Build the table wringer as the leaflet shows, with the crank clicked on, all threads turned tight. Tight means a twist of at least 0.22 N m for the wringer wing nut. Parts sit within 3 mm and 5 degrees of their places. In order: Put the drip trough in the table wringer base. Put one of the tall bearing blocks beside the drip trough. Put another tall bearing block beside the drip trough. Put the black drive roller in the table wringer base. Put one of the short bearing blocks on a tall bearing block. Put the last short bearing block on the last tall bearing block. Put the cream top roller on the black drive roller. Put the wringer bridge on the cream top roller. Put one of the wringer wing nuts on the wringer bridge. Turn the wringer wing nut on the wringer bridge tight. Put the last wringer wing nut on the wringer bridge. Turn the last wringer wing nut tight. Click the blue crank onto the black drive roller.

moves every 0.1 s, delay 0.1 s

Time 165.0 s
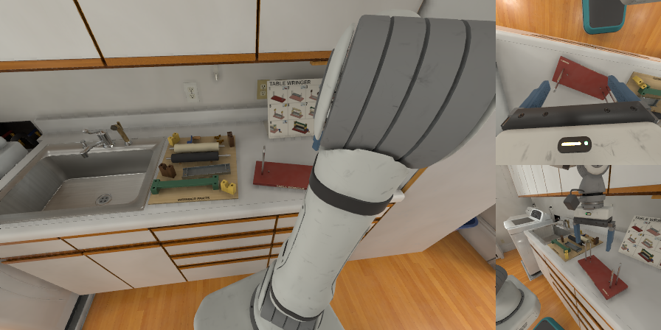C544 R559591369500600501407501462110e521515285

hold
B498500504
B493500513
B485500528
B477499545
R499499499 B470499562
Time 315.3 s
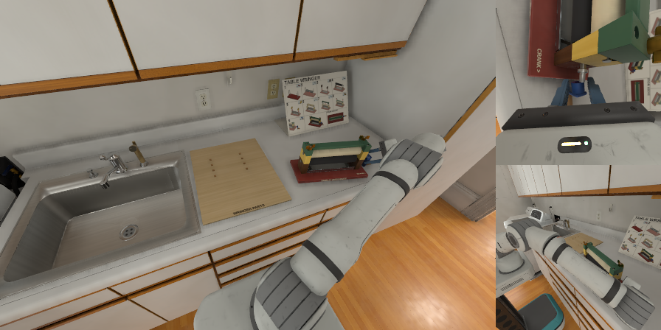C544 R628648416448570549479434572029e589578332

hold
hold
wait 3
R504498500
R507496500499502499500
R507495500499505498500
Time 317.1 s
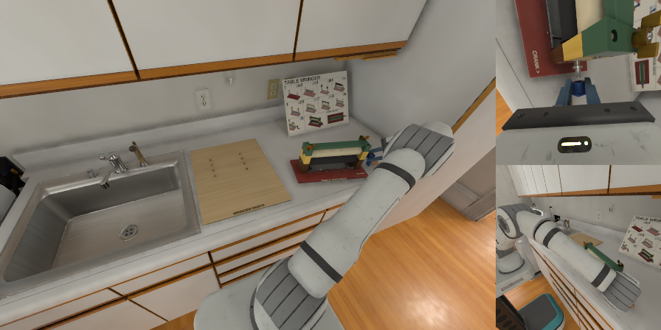C544 R630644415464576554491439579023e584566328

R493499500
R495500499
R497499499
hold
hold
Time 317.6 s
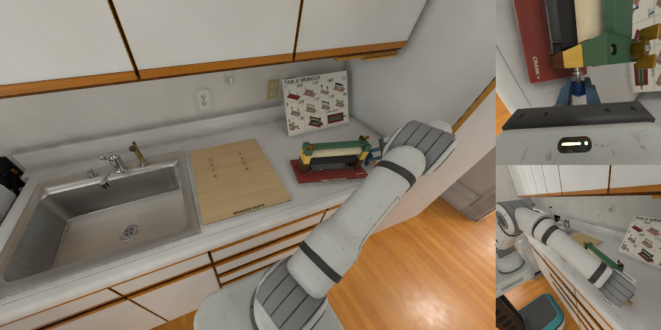C544 R628644415465575555492439578023e582563328

hold
R497499500
R494499499
R492500499
R492500499
R493499499
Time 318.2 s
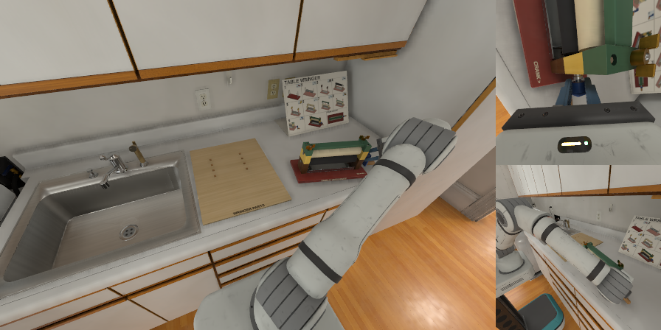C544 R625644414465575555492439578023e581562328

R493499499
R494499499
hold
hold
R497499500
R500499500
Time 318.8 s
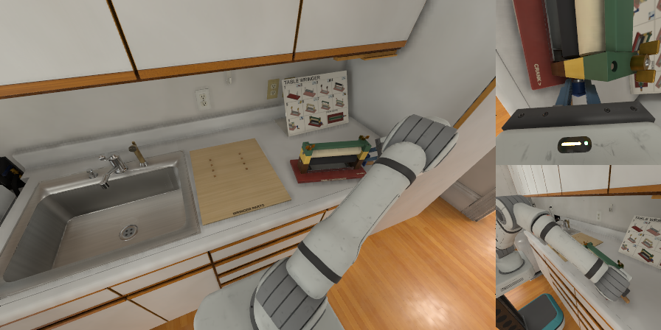C544 R624644414466576556492439578023e579560327

R503499501
R505499501
hold
hold
hold
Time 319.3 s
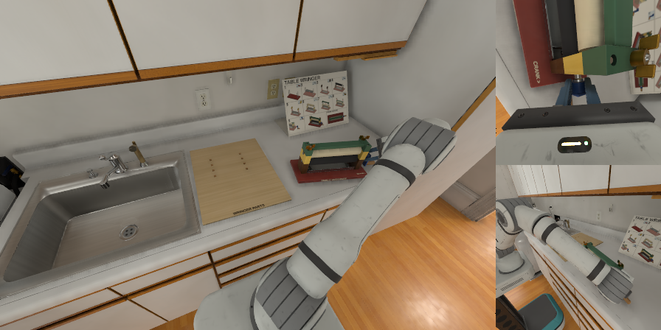C544 R626644415465576555491439578023e581562328

R500499499
R498499499500500500519
hold
hold
hold
hold
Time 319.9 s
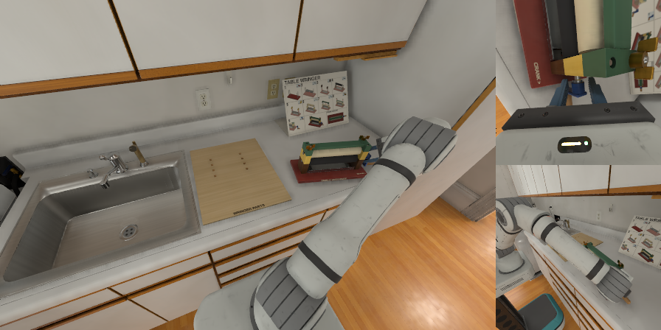C544 R625644414465576555491439578041e581561328

hold
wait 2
R506493496
R512484492500500500540
R523476490500500500540
R530474491500500500540
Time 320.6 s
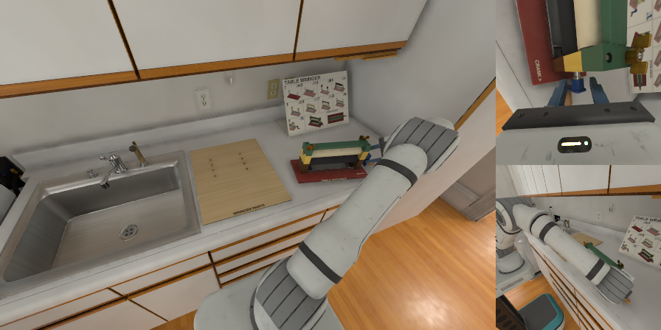C544 R627641413465576555491439578042e581561326

R533475494500500500540
R531476494500500500540
R525480496500500500540
R518486497500500500537
R509494499
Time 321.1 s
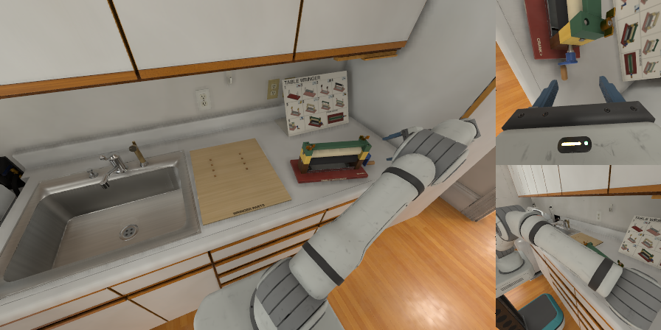C544 R642629409465576555491439579082e588567324

hold
hold
R500499500
hold
hold
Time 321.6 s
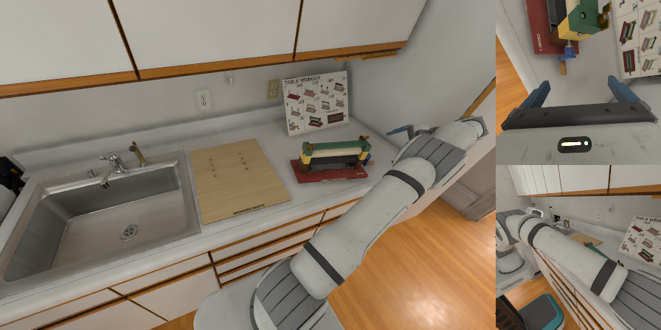C544 R644627409465576555491439579110e589569324

hold
hold
hold
hold
hold
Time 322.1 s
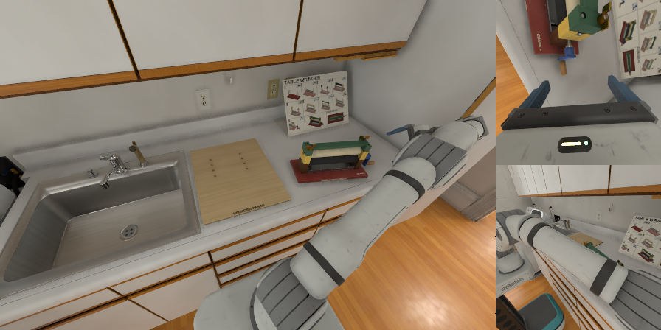C544 R644627409465576555491439578110e589569324

done
